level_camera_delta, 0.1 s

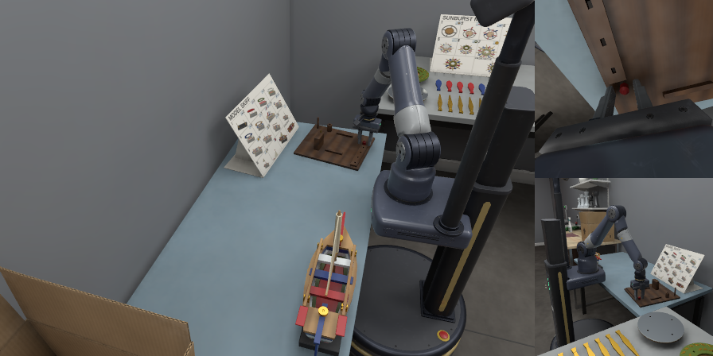R 397 1021 1467, 0 100 0, -89 0 46, 34. Base. Camera 1788, -3 64 77, 100 4 0

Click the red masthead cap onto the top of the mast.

R500500499500500500466 B500500500
